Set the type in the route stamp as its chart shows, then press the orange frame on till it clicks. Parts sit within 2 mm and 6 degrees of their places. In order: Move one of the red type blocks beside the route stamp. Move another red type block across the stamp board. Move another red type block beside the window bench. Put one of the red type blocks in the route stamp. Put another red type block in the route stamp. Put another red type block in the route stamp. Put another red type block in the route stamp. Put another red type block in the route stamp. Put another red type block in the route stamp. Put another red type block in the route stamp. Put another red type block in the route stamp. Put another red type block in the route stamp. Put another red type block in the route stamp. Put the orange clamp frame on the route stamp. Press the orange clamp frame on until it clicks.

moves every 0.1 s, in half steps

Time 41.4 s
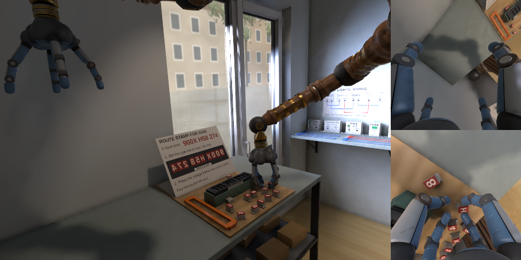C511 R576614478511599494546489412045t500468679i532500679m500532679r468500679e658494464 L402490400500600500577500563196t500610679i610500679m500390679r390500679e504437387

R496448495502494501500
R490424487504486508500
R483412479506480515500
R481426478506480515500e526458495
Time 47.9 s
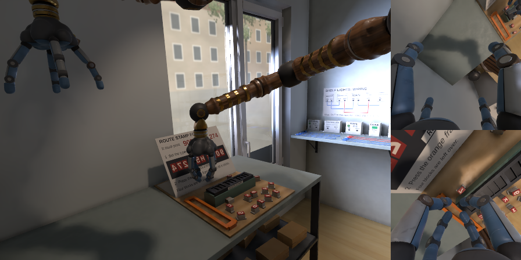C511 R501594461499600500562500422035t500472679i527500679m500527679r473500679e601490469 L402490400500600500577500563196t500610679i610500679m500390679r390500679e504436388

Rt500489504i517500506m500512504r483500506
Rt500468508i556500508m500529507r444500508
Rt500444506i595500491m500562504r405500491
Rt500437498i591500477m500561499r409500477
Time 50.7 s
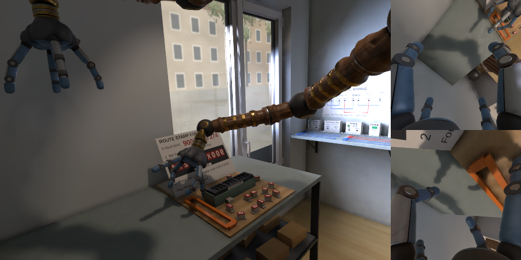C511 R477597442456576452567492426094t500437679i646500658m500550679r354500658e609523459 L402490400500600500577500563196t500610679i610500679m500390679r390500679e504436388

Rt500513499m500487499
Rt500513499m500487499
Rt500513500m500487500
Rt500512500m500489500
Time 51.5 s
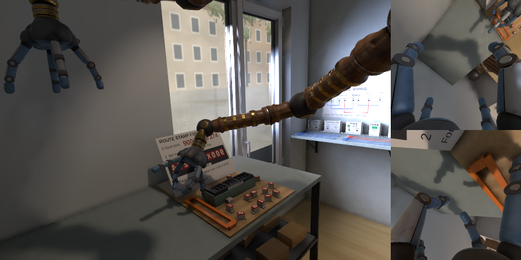C511 R477596442456576452567492426041t500468679i646500658m500529679r354500658e609523459 L402490400500600500577500563196t500610679i610500679m500390679r390500679e504436388

Rt500502500i500500499m500499500r499500500
R509498505t500501500i500500499m500499500
R519496512t500503499i499500501m500498499r502500501
R530496520t500501500i503500497m500501500r500500499
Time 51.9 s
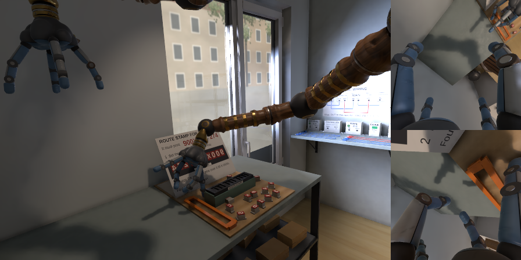C511 R479596444456576452567492426037t500469678i641500662m500526678r356500659e611523459 L402490400500600500577500563196t500610679i610500679m500390679r390500679e504436388

R539498525m501500500e520498503
R541498529t500502499i501500499m500497499r498500498e522496504
R541498532t500502499i499500500m500497499r499500499e523498503
R541500532i499500501r501500500e522500501
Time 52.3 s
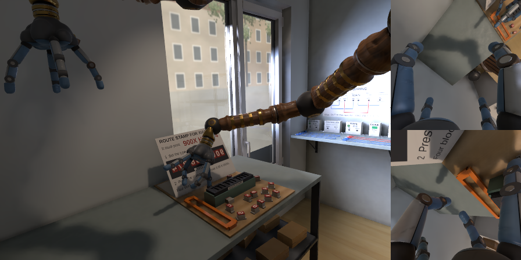C511 R487596451456576452567492426033t500471678i640500663m500524677r361500664e618523460 L402490400500600500577500563196t500610679i610500679m500390679r390500679e504436388

R542498530i499500500e522500501
R539498528i501500499r499500499e517500501
R533498526i500500499e513500500
R522498514i495500503r496500497e502500501
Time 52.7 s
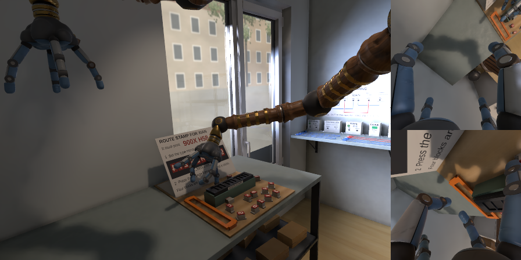C511 R496596457456576452567492426032t500471678i638500664m500524677r366500667e625523460 L402490400500600500577500563196t500610679i610500679m500390679r390500679e504436388

Ri494500504r496500497
hold
hold
R510498507i499500501
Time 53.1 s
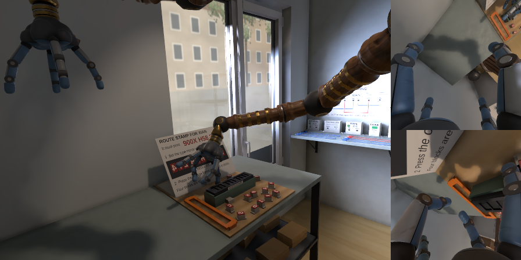C511 R497596458456576452567492426032t500471678i632500668m500524677r364500666e625522460 L402490400500600500577500563196t500610679i610500679m500390679r390500679e504437388

R522498517
R530498523
R533498526
R536498528e510494503
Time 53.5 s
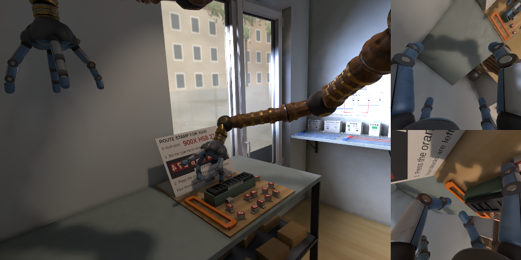C511 R503596463456576452567492426032t500471678i632500668m500524677r364500666e630523459 L402490400500600500577500563196t500610679i610500679m500390679r390500679e504436388

R536498528e512492504
R538498529e512496501
R539498528e513498500
R540496530e510496500
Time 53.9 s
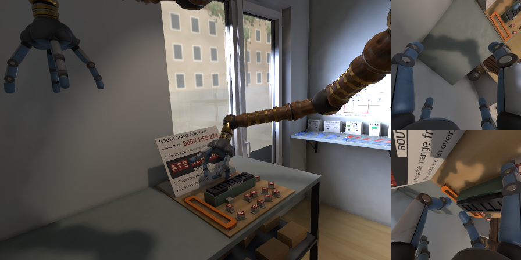C511 R511596470456576452567492426032t500471678i632500668m500524677r364500666e635522460 L402490400500600500577500563196t500610679i610500679m500390679r390500679e504436388

R540498530e509498502
R535498527e506498502
R530498520e502498501
R517496511
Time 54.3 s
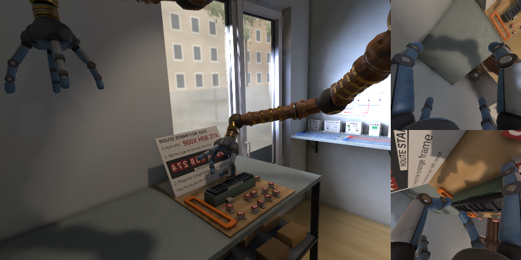C511 R519596477456576452567492426032t500471678i632500668m500524677r364500666e639521459 L402490400500600500577500563196t500610679i610500679m500390679r390500679e504437387

hold
hold
hold
R509498505
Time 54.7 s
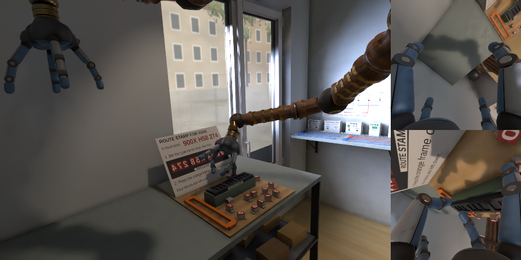C511 R519596477456576452567492426032t500471678i632500668m500524677r364500666e639521459 L402490400500600500577500563196t500610679i610500679m500390679r390500679e504436388

R521498511
R527498514
R527498514
R526498515
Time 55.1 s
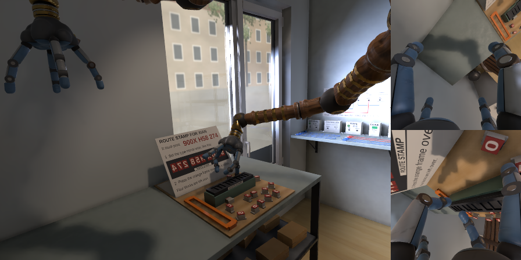C511 R525596480456576452567492426032t500471678i632500668m500524677r364500666e642521458 L402490400500600500577500563196t500610679i610500679m500390679r390500679e504436388

R527498518e499492504
R525498520e498490506
R525498520
R525498517
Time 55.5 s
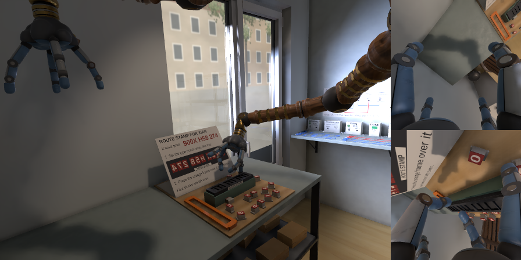C511 R530596485456576452567492426032t500471678i632500668m500524677r364500666e644520459 L402490400500600500577500563196t500610679i610500679m500390679r390500679e504437387

R522498514
R514498505
hold
R500498497
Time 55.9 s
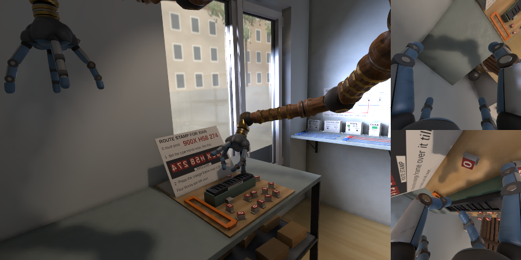C511 R534596487456576452567492426032t500471678i632500668m500524677r364500666e646520458 L402490400500600500577500563196t500610679i610500679m500390679r390500679e504436387

hold
R498498496
R489496489i503500498m500501500r496500497
R479494481t500499501i510500493m500504501r495500496
R478486483t500498501i513500490m500506501r495500496
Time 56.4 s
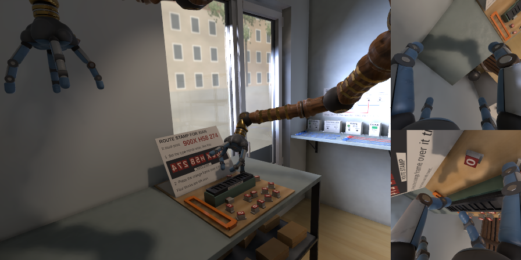C511 R531596486456576452567492426034t500471678i636500666m500525678r361500664e645520458 L402490400500600500577500563196t500610679i610500679m500390679r390500679e504436387

R484478488i510500492m500506501r495500496
R490470493r495500495
R495466496t500502501m500499501e494482511
R502468504502508497500t500502499i501500499m500497499r497500497
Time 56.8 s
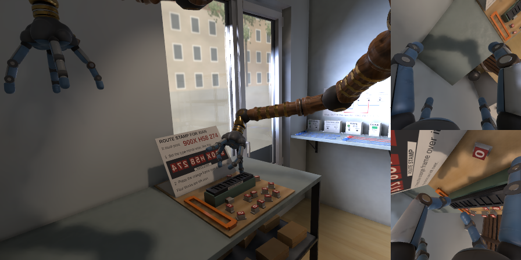C511 R529591485457576452567492426040t500470679i645500658m500530679r359500662e645518460 L402490400500600500577500563196t500610679i610500679m500390679r390500679e504437387

R510474513506520492500t500503499i497500502m500495498r499500499
R522488517510540487500i500500499m500499500r495500496
R532500514512556484500t500503499i497500502m500497499r497500497e568480487
R534506511511562483500t500502500i495500504r499500499e564474489
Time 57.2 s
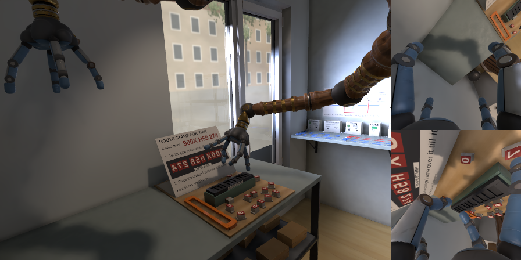C511 R533589489453583470543492410033t500473678i643500659m500527678r358500662e656513458 L402490400500600500577500563196t500610679i610500679m500390679r390500679e504436387

R531510509508562483500t500499501i503500498m500501501r496500496e548472494
R530512508506562482500r495500496e533494490
R530512508503564480500r493500494e518536476
R530514508501564478500i501500499r495500496e502574464
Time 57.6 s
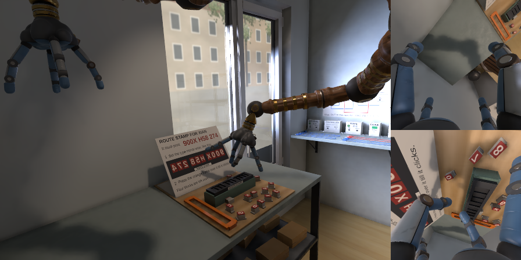C511 R540591492457590496496493400034t500473679i646500657m500527679r357500661e666513455 L402490400500600500577500563196t500610679i610500679m500390679r390500679e504437387

R530516510500568477500r497500497e486576469
R533518513495574476500e476544489
R535518514491578475500e466520504
R535518517490578474500r499500499e459512511
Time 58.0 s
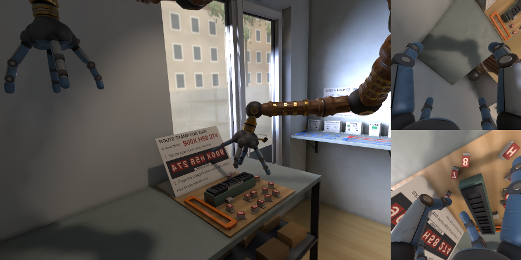C511 R548595496475596511444495417035t500472679i646500657m500527679r355500658e663523451 L402490400500600500577500563196t500610679i610500679m500390679r390500679e504437387

R535522520485578476500e452512513
R534524521483578479500e449514511
R533526520481574483500e451516508
R529530518480568487500e455516506
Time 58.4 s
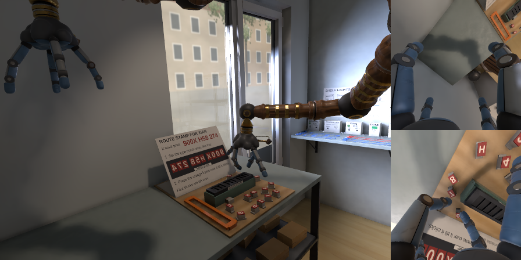C511 R556601501495600507407498463035t500472679i646500657m500527679r354500657e655527452 L402490400500600500577500563196t500610679i610500679m500390679r390500679e504437388

R523532513485550491500
R515532507492528494500
R507522498497512498500
hold
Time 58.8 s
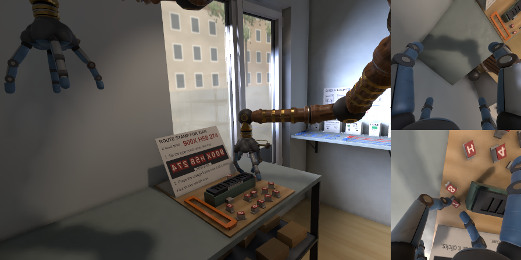C511 R559608503500600499401500488035t500472679i646500657m500527679r354500657e651530451 L402490400500600500577500563196t500610679i610500679m500390679r390500679e504437387

R500498497
R500498497
hold
R501510498
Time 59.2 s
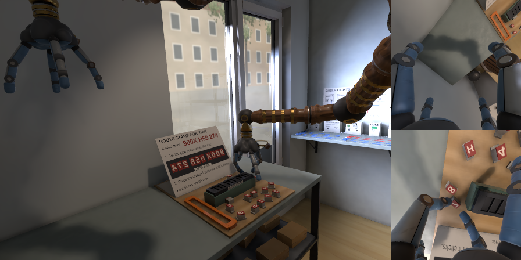C511 R560608503500600499401500488035t500472679i646500657m500527679r354500657e651530451 L402490400500600500577500563196t500610679i610500679m500390679r390500679e504437387

R500522500t500501500m500499500
R498528499i498500502m500498499r502500502
R500524497i499500500m500499500r499500500
R501514496t500504500i500500499m500496500
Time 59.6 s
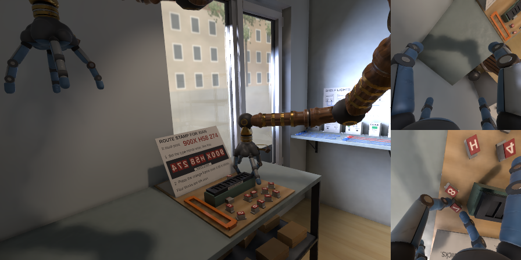C511 R559614504500600499401500488033t500473679i645500658m500526678r354500658e649532450 L402490400500600500577500563196t500610679i610500679m500390679r390500679e504437387

Rt500504500i501500499
Rt500505500m500495500
R500498497t500505500m500495500
Rt500505500m500495500
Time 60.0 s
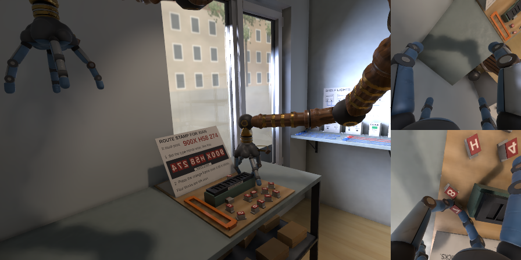C511 R560614504500600500401500488023t500479679i646500657m500522679r354500658e649533450 L402490400500600500577500563196t500610679i610500679m500390679r390500679e504437387

Rt500501499i499500501m500498499r500500499
Ri497500503r501500501
R500496497i495500504m500498498r502500501
R497476498501504498500i495500504
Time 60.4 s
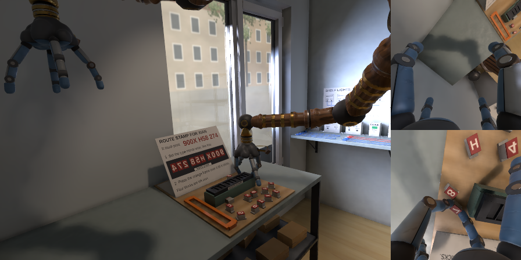C511 R559614503500600499401500488023t500478679i643500660m500522679r357500660e649533450 L402490400500600500577500563196t500610679i610500679m500390679r390500679e504437387

R491450498501510498500r501500500
R479434489500522500500i498500501r503500502e485482516
R464428475500534500500e476486515
R450440457501540498500e467498510
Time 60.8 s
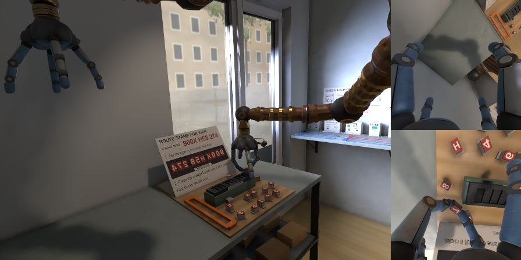C511 R555602501500600500400500504023t500478679i639500663m500521679r360500662e648530452 L402490400500600500577500563196t500610679i610500679m500390679r390500679e504437387

R442460441500540500500e459514501
R436478426500540500500e454524495
R432486418500542500500e446528491
R432492415498542499500e443530489
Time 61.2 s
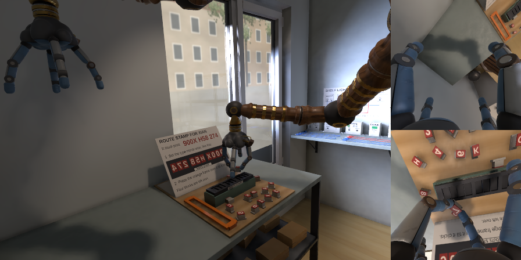C511 R541596487500600501406500535023t500478679i639500663m500521679r361500662e640534451 L402490400500600500577500563196t500610679i610500679m500390679r390500679e504437387

R432494415498542499500e439530488
R429492415500542500500e437530484
R429494415500542500500e437520490
R434498419499540502500e443502502
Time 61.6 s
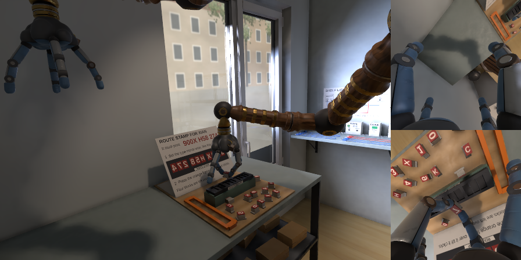C511 R526595469501600500423500564023t500478679i639500663m500521679r361500662e627540448 L402490400500600500577500563196t500610679i610500679m500390679r390500679e504436388

R440504426499536502500e448504498
R459512448500526500500e460512490
R478520470500512500500e476514489
R493516487499504502500
